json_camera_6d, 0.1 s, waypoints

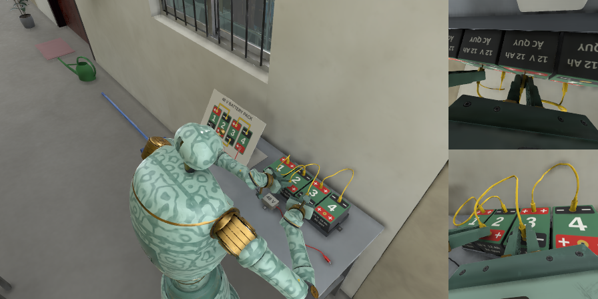R 370 211 1396, 50 -38 78, 86 34 -38, 13. L 302 156 1461, 84 13 53, -33 -66 68, 13. Base. Camera 1265, -3 -71 -70
{"right": {"position": [0.370, 0.211, 1.396], "rotation": [0.122, -0.861, -0.494, 0.859, 0.341, -0.382], "gripper": 0.013}, "left": {"position": [0.302, 0.156, 1.461], "rotation": [-0.436, 0.743, 0.508, -0.328, -0.657, 0.679], "gripper": 0.013}, "base": [0.000, 0.000, 0.000]}

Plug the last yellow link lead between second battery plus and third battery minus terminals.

{"right": {"position": [0.371, 0.225, 1.411], "rotation": [0.132, -0.868, -0.478, 0.860, 0.340, -0.381], "gripper": 0.000}, "left": {"position": [0.302, 0.168, 1.472], "rotation": [-0.440, 0.742, 0.506, -0.327, -0.657, 0.679], "gripper": 0.000}, "base": [0.000, 0.000, 0.000]}
